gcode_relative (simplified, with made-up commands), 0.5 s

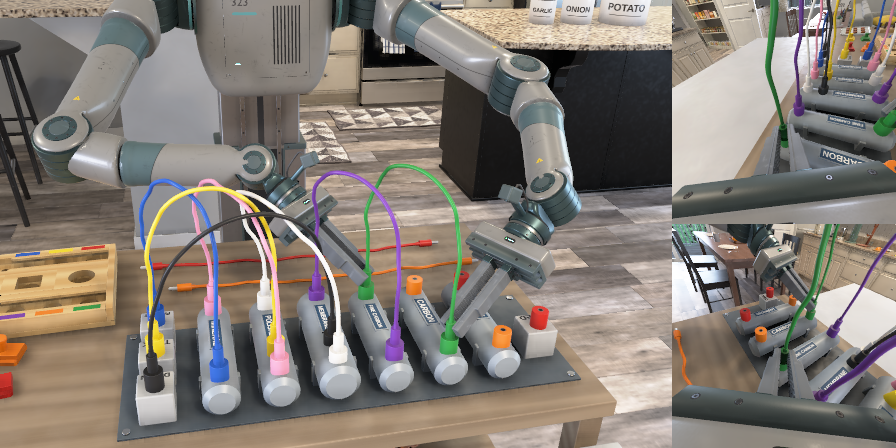R 674 88 101, 54 61 -58, 75 -66 0, 13. L 846 189 103, 39 -73 -57, -88 -47 0, 13. Base. Camera 1650 -176 692, -88 19 -44, 21 98 2

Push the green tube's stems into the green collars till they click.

T1 G91 G1 X-0.5 Y0.0 Z0.3 A0.2 B0.1 C-0.3 S24.2
T2 G91 G1 X-0.6 Y-0.6 Z0.5 A-0.2 B0.2 C-0.2 S24.2
